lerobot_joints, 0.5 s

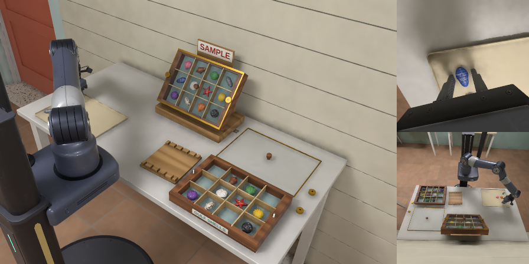R joints -54 82 33 0 65 46, 445 526 819, 0 1 -100, 13 -99 -1, 40. Torso joints 575. Base. Camera -460 -880 1840, 64 47 -61, 61 -79 3
{"j1.pos": -53.6, "j2.pos": 81.9, "j3.pos": 32.8, "j4.pos": 0.4, "j5.pos": 64.9, "j6.pos": 45.8, "grip.pos": 37, "t1.pos": 574.6, "forward.pos": 0.0, "left.pos": 0.0, "turn_left.pos": 0.0}

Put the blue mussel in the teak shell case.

{"j1.pos": -53.7, "j2.pos": 80.9, "j3.pos": 33.3, "j4.pos": 0.4, "j5.pos": 65.4, "j6.pos": 45.8, "grip.pos": 22, "t1.pos": 574.6, "forward.pos": 0.1, "left.pos": 0.0, "turn_left.pos": 0.0}
